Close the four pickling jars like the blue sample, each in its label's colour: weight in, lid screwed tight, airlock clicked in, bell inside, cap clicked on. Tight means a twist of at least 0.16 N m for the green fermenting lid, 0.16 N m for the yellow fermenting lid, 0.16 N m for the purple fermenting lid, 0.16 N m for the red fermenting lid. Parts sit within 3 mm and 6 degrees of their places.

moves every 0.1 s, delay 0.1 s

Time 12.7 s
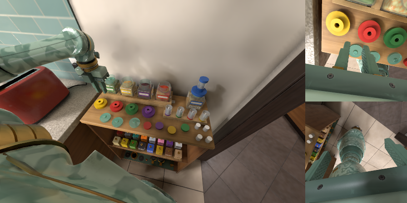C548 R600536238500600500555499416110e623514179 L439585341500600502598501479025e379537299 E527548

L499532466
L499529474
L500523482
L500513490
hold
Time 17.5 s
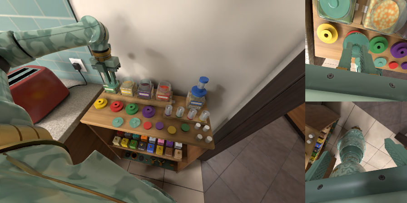C548 R600536239501600500555499416110e623514179 L452578355500600500598500479017e393527314 E527548

L528499525
L521503519
L511503510
hold
L499500500
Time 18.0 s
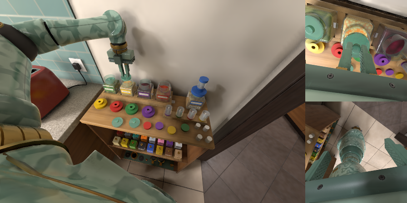C548 R600536238501600500555499416110e623514179 L465577367500600500598500478017e407523324 E527548

hold
hold
L499503500
L499506499
L499512499
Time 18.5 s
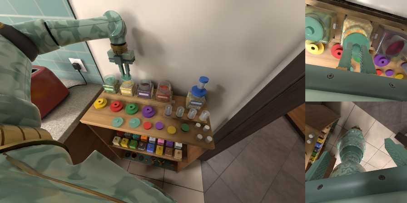C548 R600536238501600500555499416110e623514179 L465578367500600500598500478017e407524324 E527548

L499517500
L500518500
L500515499
L499508499
hold
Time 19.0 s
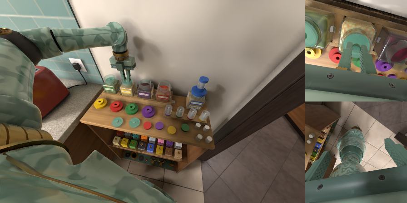C548 R600536238501600500555499416110e623514179 L465585367500600500598500478017e406527324 E527548

hold
hold
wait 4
L500499499500500500510
L500499499500500500508
hold
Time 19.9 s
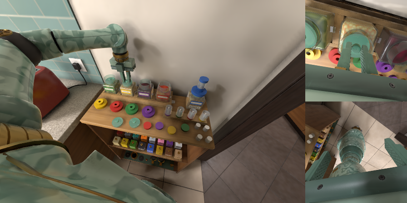C548 R600536238501600500555499416110e623514179 L465586367500600500598500478027e406527324 E527548

hold
L500493500
L500482500
L499475491
L496475476
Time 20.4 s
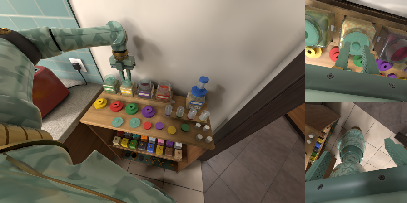C548 R600536238501600500555499416110e623514179 L465581366500600500598500479025e406525323 E527548

L493483461
L491497452
L490511448
L490521448
L491527450
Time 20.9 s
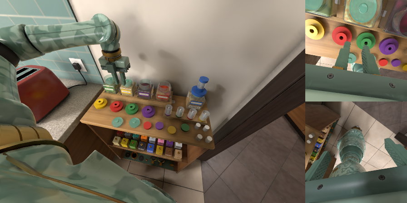C548 R600536238500600500555499416110e623514179 L461579344500600501598500478025e393527315 E527548

L492531453
L493533457
L493534461
L494531469
L496526477
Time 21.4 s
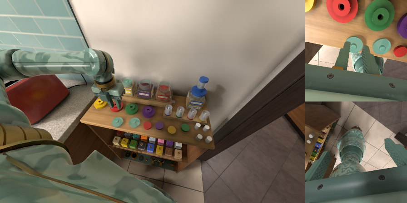C548 R600536238500600500555499416110e623514179 L457596322500600501598500479025e385535308 E527548

L498518486
L499508493
hold
hold
L500500500
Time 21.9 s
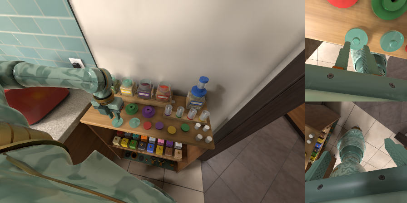C548 R600536238501600500555499416110e623514179 L456602317500600501598500478025e385536307 E527548

L500505500
L500514500
L500519500
L500518500
L499512500
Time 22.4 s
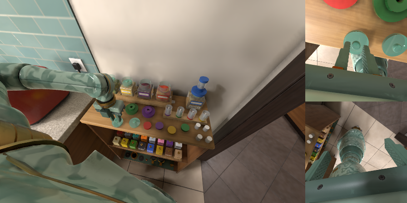C548 R600536238501600500555499416110e623514179 L456609317500600500598500478025e386538308 E527548

hold
hold
hold
L500500500500500500488
hold
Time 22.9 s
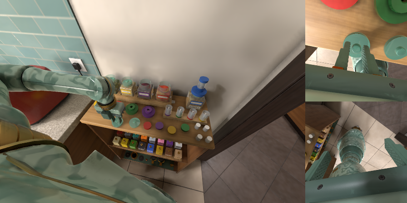C548 R600536238501600500555499416110e623514179 L456610317500600500598500478025e386538308 E527548

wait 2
L500498499
L500492499
L501484501
L504475505
L508468510e505487507
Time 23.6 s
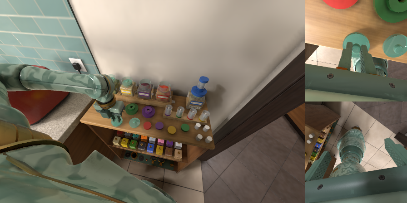C548 R600536238501600500555499416110e623514179 L456606318500600500598500479017e386537308 E527548

L515465519
L521465527
L525468532
L527470534
L528472535
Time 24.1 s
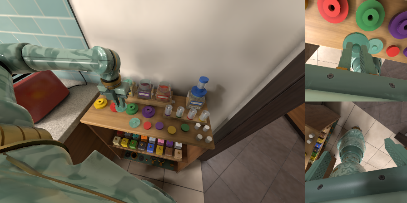C548 R600536239501600500555499416110e623514179 L466588330500600500598500478017e397527318 E527548

L528475536
L529479538
L530482539
L529488537
L527493535
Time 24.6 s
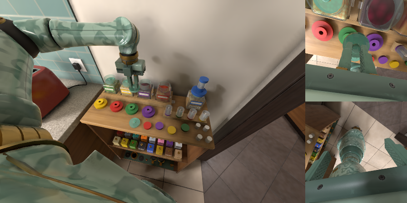C548 R600536239501600500555499416110e623514179 L480577348500600500598500478017e411521326 E527548

L522499529
L516503522
L508504512
hold
hold
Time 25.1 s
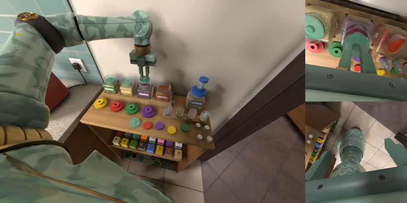C548 R600536238501600500555499416110e623514179 L491576361500600500598500478017e425520331 E527548

L499500499
hold
hold
L500503500
L500507500e500500500
L500513499
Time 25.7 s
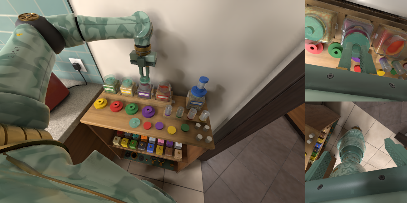C548 R600536239501600500555499416110e623514179 L491578361500600500598500478017e425521331 E527548

L500517499
L499518499
L499515500
L500508500
hold
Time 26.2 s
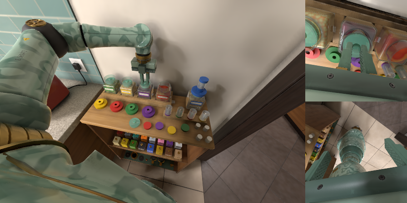C548 R600536239501600500555499416110e623514179 L491586361500600500598500478017e425524331 E527548

hold
hold
L499500500500500500510
L499500500500500500508
hold
L500499499
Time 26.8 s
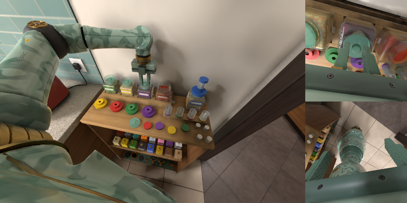C548 R600536239501600500555499416110e623514179 L491586361500600500598500478025e425524332 E527548

L500493499
L500482500
L498475492
L494474478
L490483464
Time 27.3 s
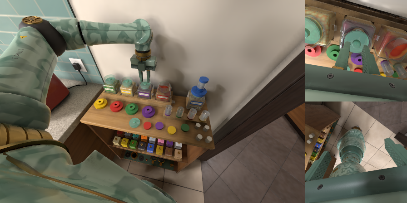C548 R600536239501600500555499416110e623514179 L490579359500600500598500478025e422520330 E527548

L487498455
L486512452
L486521453
L487527455
L488531457
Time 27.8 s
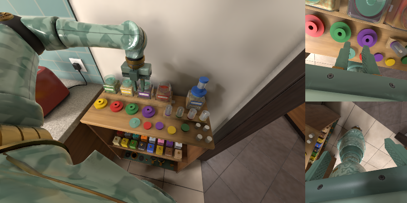C548 R600536239500600500555499416110e623514179 L483582336500600501598500478025e411521326 E527548

L489533461
L490533465
L492530472
L494526480
L496518487
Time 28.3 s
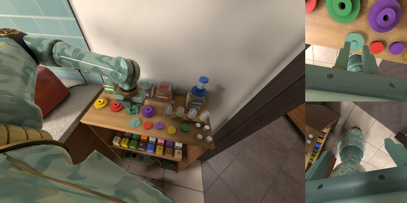C548 R600536239501600500555500416110e623514179 L478599318500600501598500478025e408529325 E527548

hold
hold
hold
L500509500
L500518500
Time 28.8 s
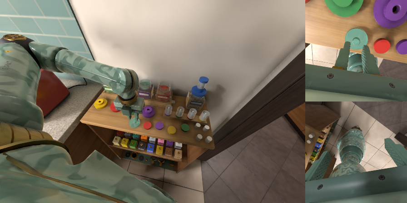C548 R600536239501600500555499416110e623514179 L478603316500600500598500478025e408531326 E527548

L500520500
L500515500
L500508500
hold
hold
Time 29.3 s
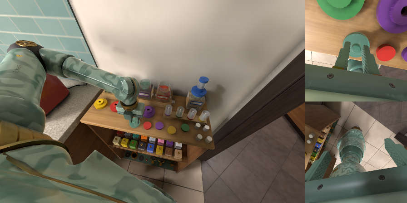C548 R600536239501600500555499416110e623514179 L478611316500600500598500478025e409534327 E527548

hold
L499500500500500500488
hold
hold
hold
L500495500
